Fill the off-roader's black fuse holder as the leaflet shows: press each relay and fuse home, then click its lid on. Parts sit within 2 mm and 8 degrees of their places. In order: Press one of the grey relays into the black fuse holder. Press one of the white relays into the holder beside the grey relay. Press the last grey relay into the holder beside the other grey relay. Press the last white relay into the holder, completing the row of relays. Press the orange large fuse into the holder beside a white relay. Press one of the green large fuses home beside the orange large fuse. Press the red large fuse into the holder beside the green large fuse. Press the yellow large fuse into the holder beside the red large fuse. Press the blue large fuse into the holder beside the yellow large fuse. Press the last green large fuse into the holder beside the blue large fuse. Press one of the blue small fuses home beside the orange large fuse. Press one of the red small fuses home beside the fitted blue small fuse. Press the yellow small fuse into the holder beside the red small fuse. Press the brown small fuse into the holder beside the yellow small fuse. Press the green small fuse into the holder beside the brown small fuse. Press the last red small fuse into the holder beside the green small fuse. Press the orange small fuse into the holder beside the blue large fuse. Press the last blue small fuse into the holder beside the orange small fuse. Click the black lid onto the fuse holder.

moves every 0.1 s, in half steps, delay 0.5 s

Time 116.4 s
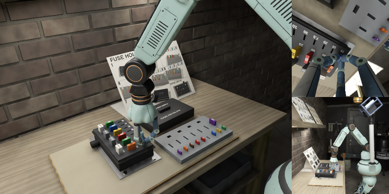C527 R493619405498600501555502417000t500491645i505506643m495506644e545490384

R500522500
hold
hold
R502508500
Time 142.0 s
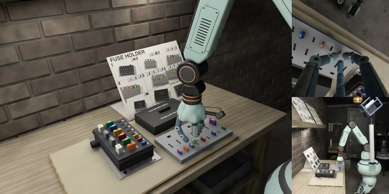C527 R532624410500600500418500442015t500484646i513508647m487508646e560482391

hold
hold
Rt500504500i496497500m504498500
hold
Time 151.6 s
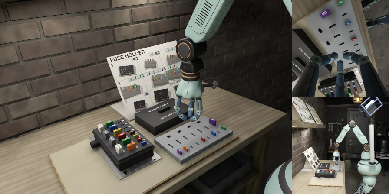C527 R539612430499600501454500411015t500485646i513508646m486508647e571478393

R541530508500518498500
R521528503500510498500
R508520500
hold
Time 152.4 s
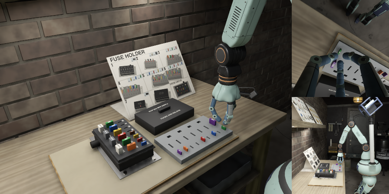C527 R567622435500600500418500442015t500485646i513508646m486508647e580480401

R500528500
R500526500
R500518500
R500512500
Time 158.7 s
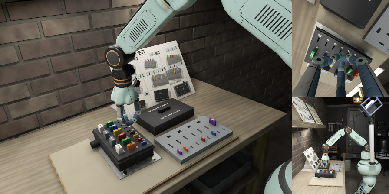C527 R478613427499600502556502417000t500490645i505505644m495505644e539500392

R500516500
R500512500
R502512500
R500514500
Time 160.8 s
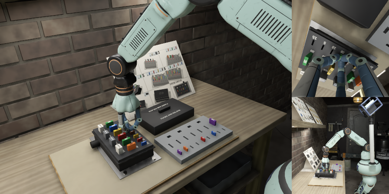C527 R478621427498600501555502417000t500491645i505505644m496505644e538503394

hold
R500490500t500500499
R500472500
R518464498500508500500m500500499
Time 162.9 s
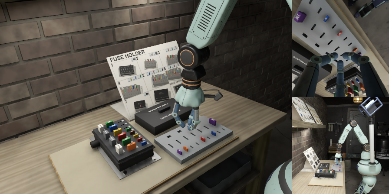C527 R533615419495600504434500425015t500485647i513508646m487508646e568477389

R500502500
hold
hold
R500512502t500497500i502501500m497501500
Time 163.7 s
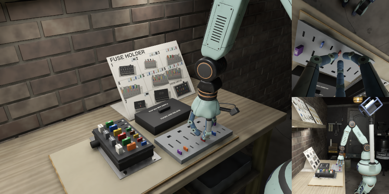C527 R544624418496600505419500442015t500485647i513508646m487508646e568480393

hold
hold
Rt500505500i496498500m504498500
hold
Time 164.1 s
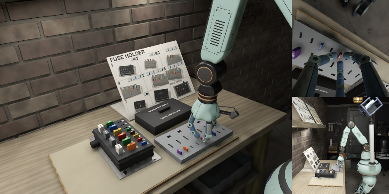C527 R544628418496600505419500442020t500482647i515509646m485508646e565483397

Rt500505500m504498500
Rt500505500i496498500m504498500
Rt500505500i496498500m504498500
Rt500501500i500499500m501500500
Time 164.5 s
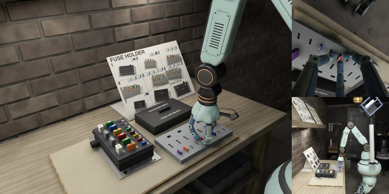C527 R544629418496600505419500442018t500483647i515508646m485508646e565483397

Rt500511493i487492491m513492491
Rt500522485i474485479m525484479
Rt500529479i467480470m531480471
Ri472482473m528482473
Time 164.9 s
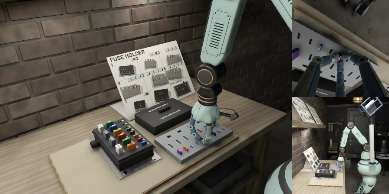C527 R544629418496600505419500442010t500488647i511507647m489507647e565483397

Rt500527481i473482474
hold
hold
hold
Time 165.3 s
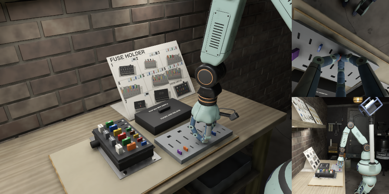C527 R544629418496600505419500442001t500490646i505506643m495506644e565484397

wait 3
R500498500
R500496500502502500500
R500496500
R500494500500500500500
R500492500
R500492500
R500492500
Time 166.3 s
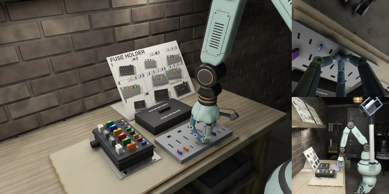C527 R544628418496600506418500442000t500491645i505506643m495506643e565483397

R500494500
hold
hold
R496484501500496500500
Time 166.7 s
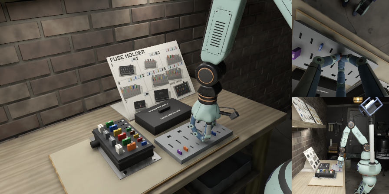C527 R544627418496600506418500443000t500491645i505506643m495506643e566482396

R488464503500488500500
R467452506500476500500
R443448512500462500500
R420452516500448498500
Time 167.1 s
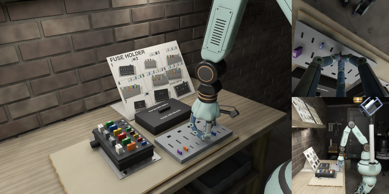C527 R544626418496600506418500442000t500491645i505506643m495506643e566482395

R406462520500440498500
R402476521500436500500
R404486520500432500500
R410492519500434500500
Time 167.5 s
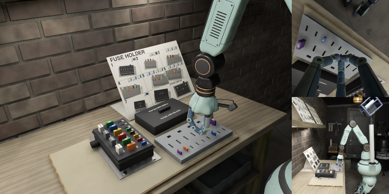C527 R539618419495600506427500432000t500491645i505506643m495506643e569477389

R408496519500434502500
R406500522500434502500
R404502522500436502500
R404502520500440502500
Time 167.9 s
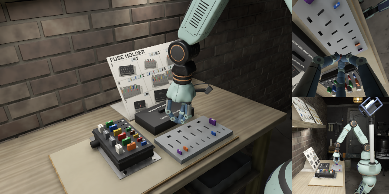C527 R519610423494600503465501406000t500491645i505506643m495506643e562480389

R406502520500446502500
R418504517500456502500
R435510512500470502500
R459514510502482501500
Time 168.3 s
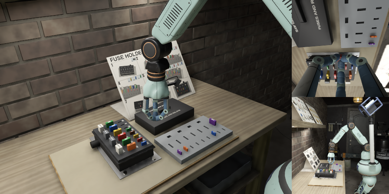C527 R501610427494600501509501400000t500491645i505506643m495506643e555486392

R479516505502492501500
R492510502500496502500
R498504500
hold
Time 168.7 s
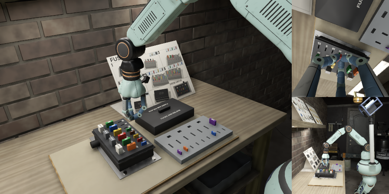C527 R480610431494600498548501412000t500491645i505506643m495506643e544497395

hold
R502510500499502502500
R504520501
R502524501
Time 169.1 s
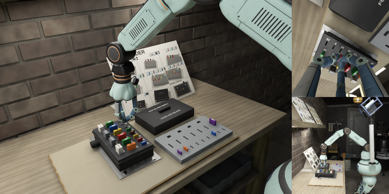C527 R474613432494600498556502417000t500491645i505506643m495506643e540503396

R500522500
R500516500
R500512500
R500512500
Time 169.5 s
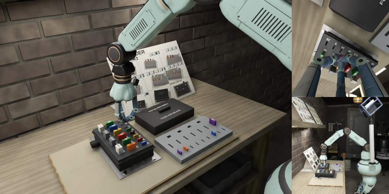C527 R474615432493600497555502417000t500491645i505506643m495506643e539503397

R500512500
R500516500
R500520500t500526482
R500522500
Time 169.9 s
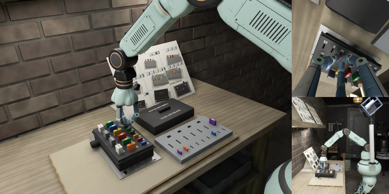C527 R475619432492600497555502417000t500491645i505506643m495506643e538505398

R500522500m527481474
hold
hold
R501508498
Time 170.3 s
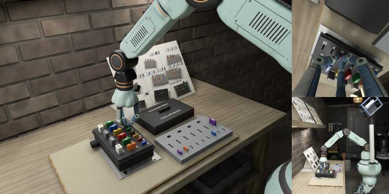C527 R475620432492600497555502417000t500491645i505506643m495506643e538506398

R501498498
R500498500
R500498500t500526482
hold
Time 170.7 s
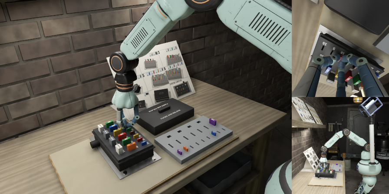C527 R475621433492600498555503417000t500492644i505507643m495506643e538506398

hold
Rt500514492i485489489m515489489
Rt500499500i499500500m501500500
Rt500498500i502501500m498501500
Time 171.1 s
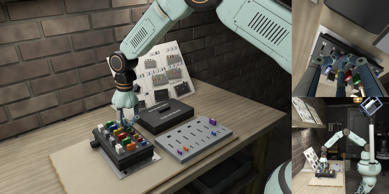C527 R475621432492600497555502417000t500491645i505506643m495506643e538506398

hold
Rt500500499
hold
R500490500
R500472500
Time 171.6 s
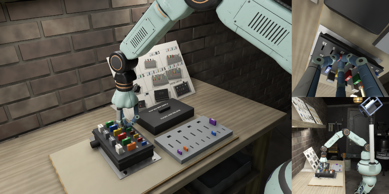C527 R475620432492600497555502417003t500489646i506507644m494506644e538506398

R515464492498508500500
R542466477498524500500t500499501i502500501m498500501
R566476467500542500500t500497501i504500502m496501502
R579488460500556498500t500497501i505501502m495501502
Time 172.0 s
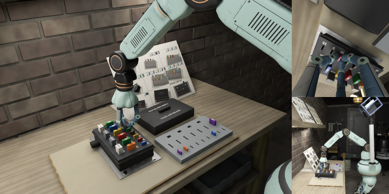C527 R475620432492600497555502417006t500488645i508508644m493507644e538506398

R579496460500564498500
R571500463500564498500i503501501m497500501
R567500464498564499500
R565502465498566499500i501500501
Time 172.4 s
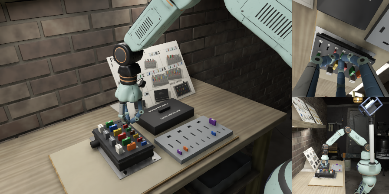C527 R483613428491600498540502408008t500487646i509507645m491507645e545495394

R565504465500566498500
R567506464500566498500
R569512464498564499500
R571522463498562499500
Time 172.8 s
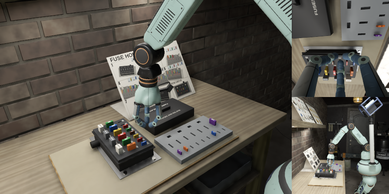C527 R497612421492600502498501400014t500485646i513508646m487508646e552487390

R564530467498556499500
R551534473500544500500
R534534481500530500500
R516530490500516500500
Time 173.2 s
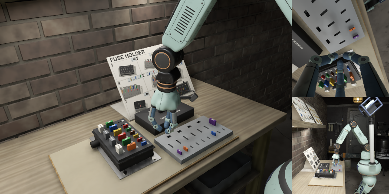C527 R512613413493600505450501413015t500485646i514508647m487507646e558481386

R505522497500508498500
R502510500
hold
hold
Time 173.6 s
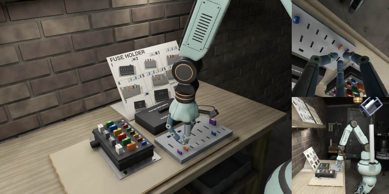C527 R526621406495600506420500440015t500485646i513508647m487507646e560480385

hold
R500512502t500497501i502501500m498502501
R502522501500500502500
R502524501t500498500m498501500
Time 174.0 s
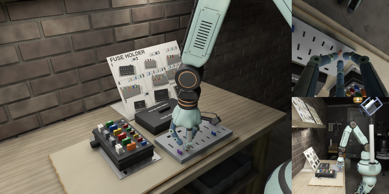C527 R527624406496600506418500442015t500485646i513508647m487507646e558481386

R500518500t500499500
R500510498
hold
hold
Rt500505500i497498500m504498500
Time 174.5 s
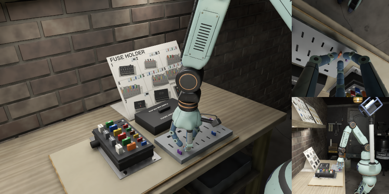C527 R527627406496600506418500442019t500483647i515509647m485509647e556484388

hold
Rt500505500i496498500m504498500
Rt500505500i496498500m504498500
Rt500505500m504498500
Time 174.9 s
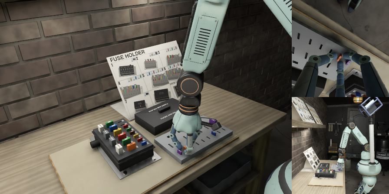C527 R527629406496600506418500442019t500482647i515509646m485509646e555485389

Rt500500499i501500500m504497500
Rt500507496i493495495m507495495
Rt500518489i479487485m520487485
Rt500528481i469481473m529483473
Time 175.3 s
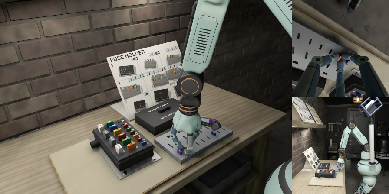C527 R527629406496600506418500442010t500488647i511507646m489507647e555485389

Rt500526483i475483479m523484479
Ri475483478m525483477
hold
Ri475483477m526483476
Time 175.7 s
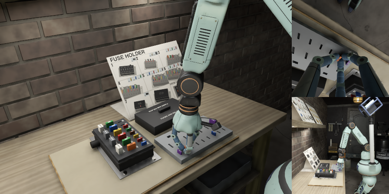C527 R527629406496600506418500442002t500489646i507506644m494505645e555485389

Rt500526482i474482476m526482475
Ri474482475m527482474
Rt500527482i473482475
Rt500527481i473482474m528482473
hold
R500498502
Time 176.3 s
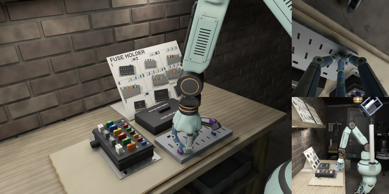C527 R527629406496600506418500442000t500490646i505505644m495505644e555485389

R500494500t500527481
R500494500
R500494500
R500494500
R502492500
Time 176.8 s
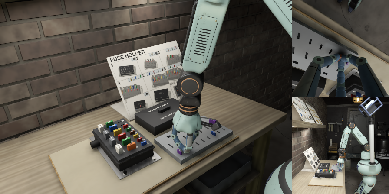C527 R527629406496600506418500442000t500490645i505506643m495505644e555485389

R502492500
hold
hold
R498500500
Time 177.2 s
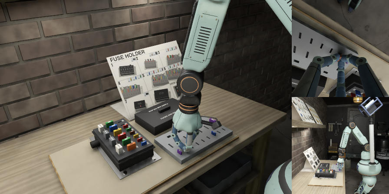C527 R527627406495600506418500442000t500491645i505506643m495506644e556484388

hold
R500498500
R498484500500496500500
R491466504500488500500
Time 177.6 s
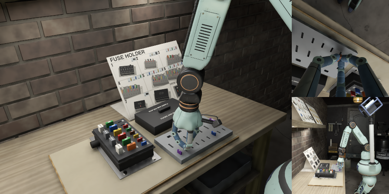C527 R527626406496600506418500442000t500491645i505506643m495506644e557483388

R473452515500474500500
R453446526500462498500
R437452536500448498500
R426464543500440500500
R425476546500436500500
R424484544502434500500
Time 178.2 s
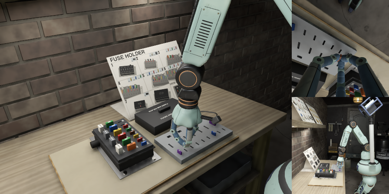C527 R526622407495600506421500439000t500491645i505506643m495506644e559481386

R426492541502434500500
R428498541500436502500
R426500543500436502500
R425500546502436501500
